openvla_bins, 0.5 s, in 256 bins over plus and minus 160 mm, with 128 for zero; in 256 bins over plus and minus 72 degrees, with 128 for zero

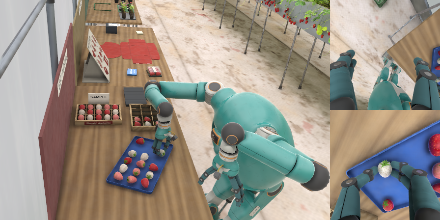R -16 200 1656, -7 86 50, -65 34 -68, 26, tips 0 -23 146, 12 20 147, -12 20 147. L 189 276 1168, -9 86 50, -82 -35 46, 126, tips 0 75 145, 12 -74 147, -12 -74 147. Camera 1027, 8 -86 -50

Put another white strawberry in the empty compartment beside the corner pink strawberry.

129 104 120 127 132 131 46 128 128 128 128 128 128 128 128 128 128 128 128 128 128 128 255 128 128 128 128 128 128 128 128 128
